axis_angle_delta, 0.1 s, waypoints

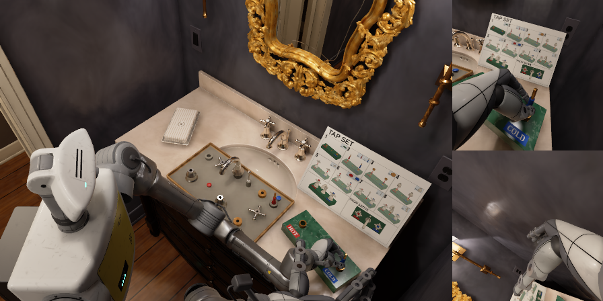R 583 -147 688, 50 85 -13, 86 -51 -3, 104, tips 9 -10 133, 25 112 135, 7 113 135, -11 113 131. L 787 129 103, 72 -17 -68, -23 -97 0, 0, tips 17 -39 134, 17 -62 135, 7 -49 68, -11 -47 60. Base. Camera 402 -435 1288, -1 67 -74, 100 0 -1

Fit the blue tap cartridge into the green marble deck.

right position: 0.0 0.0 0.0; rotation: -0.51 -0.86 0.04 0.1
left position: 0.0 -0.1 -0.1; rotation: 0.42 0.56 0.72 0.3; thumb: -0.1 -1.3 -0.4; index: 0.2 1.2 -0.4; middle: 0.0 0.0 0.0; ring: 0.0 0.0 0.0
base: 0.0 0.0 0.0
